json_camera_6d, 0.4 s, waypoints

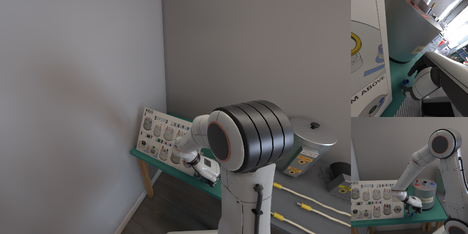R 168 335 778, 0 79 62, 99 10 -13, 24, tips 21 34 177, 22 98 178, 9 62 105, -14 57 94, -30 55 84. Base. Camera 786, 0 -79 -61
{"arm": {"position": [0.168, 0.335, 0.778], "rotation": [0.166, -0.610, 0.775, 0.986, 0.103, -0.131], "gripper": 0.024, "thumb": [0.021, 0.034, 0.177], "index": [0.022, 0.098, 0.178], "middle": [0.009, 0.062, 0.105], "ring": [-0.014, 0.057, 0.094], "little": [-0.030, 0.055, 0.084]}, "base": [0.000, 0.000, 0.000]}

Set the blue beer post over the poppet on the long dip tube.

{"arm": {"position": [0.167, 0.341, 0.782], "rotation": [0.165, -0.611, 0.774, 0.986, 0.103, -0.129], "gripper": 0.024, "thumb": [0.022, 0.035, 0.177], "index": [0.022, 0.098, 0.178], "middle": [0.009, 0.061, 0.106], "ring": [-0.014, 0.057, 0.094], "little": [-0.030, 0.056, 0.083]}, "base": [0.000, 0.000, 0.000]}
